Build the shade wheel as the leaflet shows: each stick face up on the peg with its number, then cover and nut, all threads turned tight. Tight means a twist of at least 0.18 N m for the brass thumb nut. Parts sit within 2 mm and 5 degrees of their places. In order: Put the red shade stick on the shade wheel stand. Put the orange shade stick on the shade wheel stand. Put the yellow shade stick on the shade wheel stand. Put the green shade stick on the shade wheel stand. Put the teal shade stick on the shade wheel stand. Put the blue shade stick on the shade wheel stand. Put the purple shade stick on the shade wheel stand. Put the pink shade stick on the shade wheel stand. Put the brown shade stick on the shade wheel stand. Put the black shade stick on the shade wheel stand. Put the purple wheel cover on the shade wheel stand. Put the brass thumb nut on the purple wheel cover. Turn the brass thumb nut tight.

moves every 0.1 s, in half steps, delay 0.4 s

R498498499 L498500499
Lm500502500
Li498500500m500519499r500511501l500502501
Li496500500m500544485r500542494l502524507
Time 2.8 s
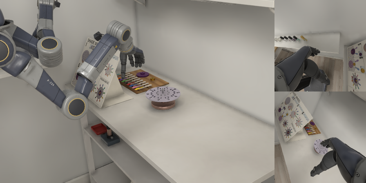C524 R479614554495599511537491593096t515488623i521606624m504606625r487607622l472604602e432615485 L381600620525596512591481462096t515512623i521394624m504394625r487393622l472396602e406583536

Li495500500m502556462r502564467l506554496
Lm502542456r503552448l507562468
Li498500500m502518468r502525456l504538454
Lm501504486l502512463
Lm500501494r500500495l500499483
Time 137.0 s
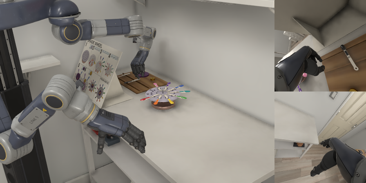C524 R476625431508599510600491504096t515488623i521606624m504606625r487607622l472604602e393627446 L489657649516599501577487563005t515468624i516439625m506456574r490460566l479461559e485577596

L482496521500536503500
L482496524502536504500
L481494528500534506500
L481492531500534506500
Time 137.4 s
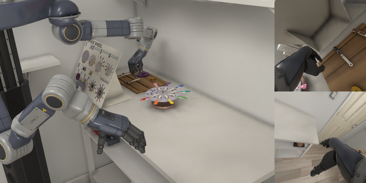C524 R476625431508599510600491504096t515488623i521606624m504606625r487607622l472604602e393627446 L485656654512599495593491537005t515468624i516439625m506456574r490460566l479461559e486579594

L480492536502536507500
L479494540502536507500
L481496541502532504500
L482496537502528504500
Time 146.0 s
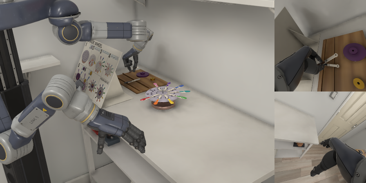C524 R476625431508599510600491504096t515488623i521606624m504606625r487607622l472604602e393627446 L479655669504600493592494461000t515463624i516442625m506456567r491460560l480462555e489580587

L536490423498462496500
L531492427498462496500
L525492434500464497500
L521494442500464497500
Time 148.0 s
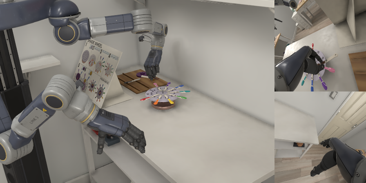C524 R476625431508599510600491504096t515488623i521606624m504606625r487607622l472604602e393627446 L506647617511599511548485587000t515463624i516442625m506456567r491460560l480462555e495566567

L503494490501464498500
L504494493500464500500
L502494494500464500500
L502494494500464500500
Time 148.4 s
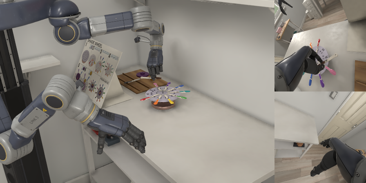C524 R476625431508599510600491504096t515488623i521606624m504606625r487607622l472604602e393627446 L507647615508599514521484596000t515463624i516442625m506456567r491460560l480462555e494563566

L504494493501464498500
L502494494501462498500
L501496496500462500500
L503496497500464500500
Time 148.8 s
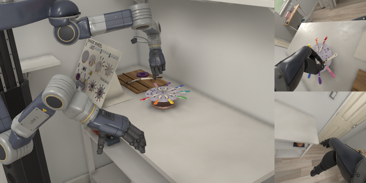C524 R476625431508599510600491504096t515488623i521606624m504606625r487607622l472604602e393627446 L508646613504599516497484599000t515463624i516442625m506456567r491460560l480462555e494561566

L503494497500464500500
L503494497500464500500
L503496497500464500500
L501496496501464498500
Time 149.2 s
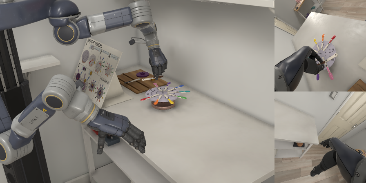C524 R476625431508599510600491504096t515488623i521606624m504606625r487607622l472604602e393627446 L509645612499599517465484592000t515463624i516442625m506456567r491460560l480462555e494558563

L500494497501464498500
L500494500500464500500
L500496500500464500500
L501496498500462500500
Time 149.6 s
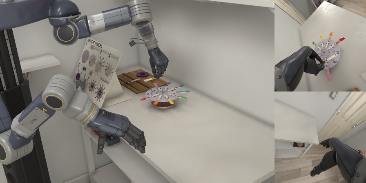C524 R476625431508599510600491504096t515488623i521606624m504606625r487607622l472604602e393627446 L510645612494599516443484581000t515463624i516442625m506456567r491460560l480462555e494556561

L501496498500464500500
L500496500501464498500
L499496502501464498500
L498496499500464500500
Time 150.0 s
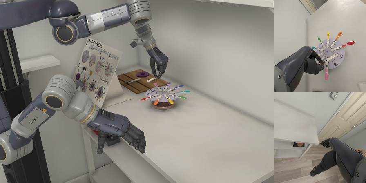C524 R476625431508599510600491504096t515488623i521606624m504606625r487607622l472604602e393627446 L511644611490599514423484562000t515463624i516442625m506456567r491460560l480462555e493553558

L498496499498464499500
L499496502500464497500
L497496500500462500500
L497496500500462500500
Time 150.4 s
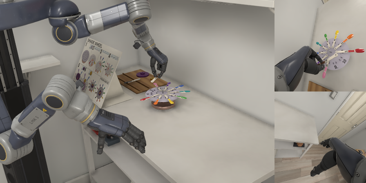C524 R476625431508599510600491504096t515488623i521606624m504606625r487607622l472604602e393627446 L511643611486599510407484534000t515463624i516442625m506456567r491460560l480462555e492551553

L496498502501464498500
L496498502501464498500
L494498500501464498500
L493498502500464497500e494492479
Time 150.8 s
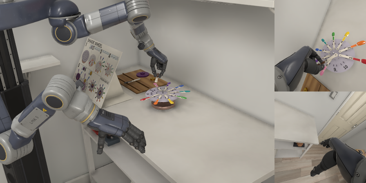C524 R476625431508599510600491504096t515488623i521606624m504606625r487607622l472604602e393627446 L512643611485599505401484506000t515463624i516442625m506456567r491460560l480462555e491549548

L493500502500464497500
L492500501501464498500
L489502501503464497500
L486504501503464497500
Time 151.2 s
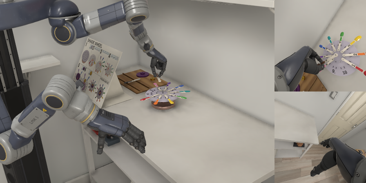C524 R476625431508599510600491504096t515488623i521606624m504606625r487607622l472604602e393627446 L511643611485599502404485478000t515463624i516442625m506456567r491460560l480462555e490548544

L483506501503464497500
L480506502504464495500
L472512499505464494500
L466520497506466492500
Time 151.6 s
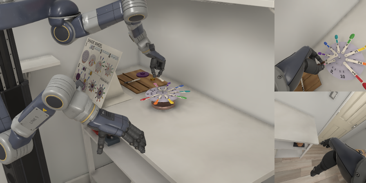C524 R476625431508599510600491504096t515488623i521606624m504606625r487607622l472604602e393627446 L510643612487599498412487455000t515463624i516442625m506456567r491460560l480462555e489547540

L459528496509472492500
L456532496509480492500
L467532498507488495500
L484528500504496498500
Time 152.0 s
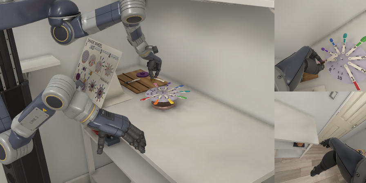C524 R476625431508599510600491504096t515488623i521606624m504606625r487607622l472604602e393627446 L505646612492600498430493429000t515463624i516442625m506456567r491460560l480462555e487550533

L494516500
hold
hold
hold
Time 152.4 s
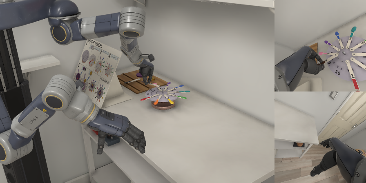C524 R476625431508599510600491504096t515488623i521606624m504606625r487607622l472604602e393627446 L498652612496600503440500420000t515463624i516442625m506456567r491460560l480462555e487560527

L498502499502500501500
L497504500505500504500e495508488
L497506500503500505500e493516484
L497504500503498503500e493516489
Le497504495
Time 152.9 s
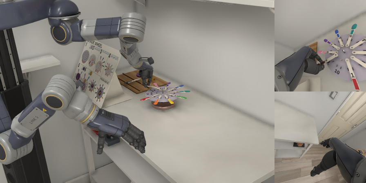C524 R476625431508599510600491504096t515488623i521606624m504606625r487607622l472604602e393627446 L498655612496600503440500420000t515463624i516442625m506456567r491460560l480462555e487563526

L497498500500500500500
hold
hold
hold
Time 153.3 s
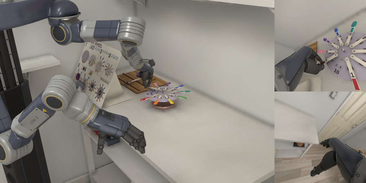C524 R476625431508599510600491504096t515488623i521606624m504606625r487607622l472604602e393627446 L497656612493600506441501420000t515463624i516442625m506456567r491460560l480462555e486566524

L497502500
L497504500502500501500
L497506500
L497508500
L498506499
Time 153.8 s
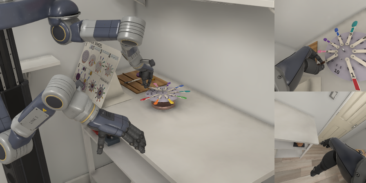C524 R476625431508599510600491504096t515488623i521606624m504606625r487607622l472604602e393627446 L497656612493600506440501420000t515463624i516442625m506456567r491460560l480462555e486566524

L500502497
L500502497
L498502499
L498504499502500501500
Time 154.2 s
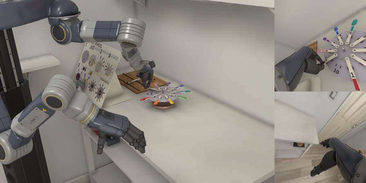C524 R476625431508599510600491504096t515488623i521606624m504606625r487607622l472604602e393627446 L497658612492599507440501420000t515463624i516442625m506456567r491460560l480462555e486567524

L497506500503500503500
hold
L499500502502500501500
hold
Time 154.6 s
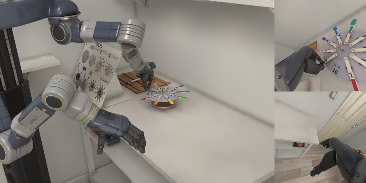C524 R476625431508599510600491504096t515488623i521606624m504606625r487607622l472604602e393627446 L498659611492599507440501420000t515463624i516442625m506456567r491460560l480462555e485568523

L497498500
hold
hold
Lt501495499i501505499
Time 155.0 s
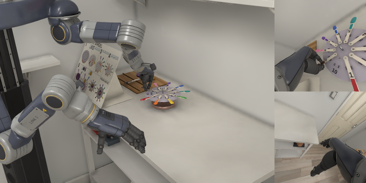C524 R476625431508599510600491504096t515488623i521606624m504606625r487607622l472604602e393627446 L498660612491599508440501420000t515463624i516442625m506456567r491460560l480462555e485569523

L498496499t500498500i500502500
Lt500501500i500499500
L497496500t500502500i500498500
L497496500t500503499i500497499
L497494500
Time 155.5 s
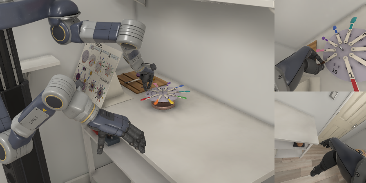C524 R476625431508599510600491504096t515488623i521606624m504606625r487607622l472604602e393627446 L498659612490599509440501420000t515463624i516442626m506456567r491460560l480462555e485568523

L497488500t500503500m500500501r500500501l500500501
L499482504m500501503r500500502
L508476515497502500500m500501505r500500504l500500503
L519474527495506503500m500500505l500499503
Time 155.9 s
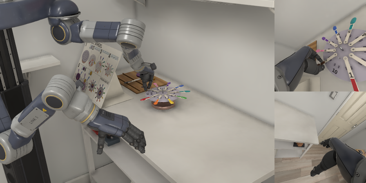C524 R476625431508599510600491504096t515488623i521606624m504606625r487607622l472604602e393627446 L498659611490599508440501420003t515466624i516440625m506456567r491460560l480462555e485567523

L535474545492514506500m500500503r499500503
L545476562489520509500m500500502
L541482563491526508500m500500502r500500502l500500501
L532488551492532506500r500500501
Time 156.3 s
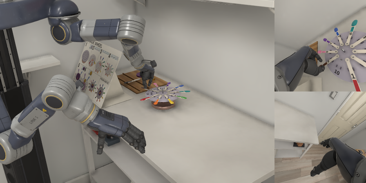C524 R476625431508599510600491504096t515488623i521606624m504606625r487607622l472604602e393627446 L499655613490599508440500420005t515468624i516438625m506457570r491460562l479462557e486563525

L520492538495536506500
L512494529498536506500
L507498522499536504500
L506500518499536502500
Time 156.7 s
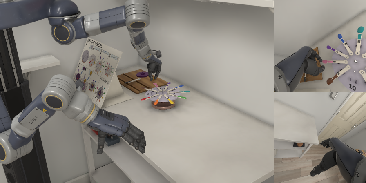C524 R476625431508599510600491504096t515488623i521606624m504606625r487607622l472604602e393627446 L507651624485599503429491430005t515468624i516438625m506457573r490460565l479461559e492554544

L501502517499536502500
L498502514499536502500
L498502512499536502500
L497500510499538502500
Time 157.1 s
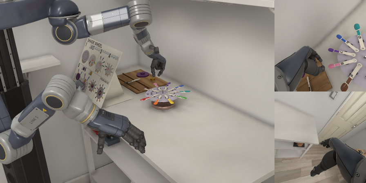C524 R476625431508599510600491504096t515488623i521606624m504606625r487607622l472604602e393627446 L512650632481598505411485456005t515468624i516438625m506457574r490460566l479461560e494557557

L495502509499538502500
L494502508502536501500
L494502508502536501500
L494502508500536500500
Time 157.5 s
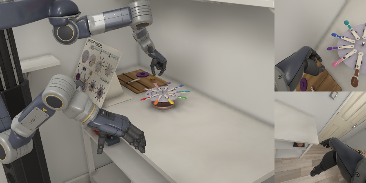C524 R476625431508599510600491505096t515488623i521606624m504606625r487607622l472604602e393627446 L512651635481598509403483483005t515468624i516438625m506457574r490460566l479461560e494559564

L491504508500536500500
L489504507499536502500
L490502505499536502500
L490502505500536500500
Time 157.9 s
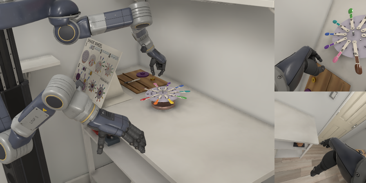C524 R476625431508599510600491504096t515488623i521606624m504606625r487607622l472604602e393627446 L511651637483597515402482508005t515468624i516438625m506457574r490460566l479461560e494561569

L489502507500536500500
L489502507500536500500
L488502505500536500500
L488502505500536500500
